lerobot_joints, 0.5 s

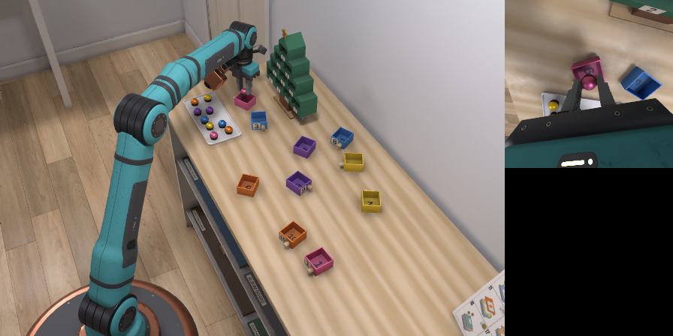R joints -20 27 74 0 79 -168, 869 290 70, 0 0 -100, 13 -99 0, 29. Base. Camera -168 -968 1322, 45 54 -71, 75 -67 -3
{"j1.pos": -19.8, "j2.pos": 26.6, "j3.pos": 73.6, "j4.pos": 0.0, "j5.pos": 79.5, "j6.pos": -167.7, "grip.pos": 26, "forward.pos": 0.0, "left.pos": 0.0, "turn_left.pos": 0.0}

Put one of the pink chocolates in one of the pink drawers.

{"j1.pos": -19.8, "j2.pos": 27.2, "j3.pos": 76.3, "j4.pos": 0.0, "j5.pos": 76.2, "j6.pos": -167.6, "grip.pos": 24, "forward.pos": 0.0, "left.pos": 0.0, "turn_left.pos": 0.0}
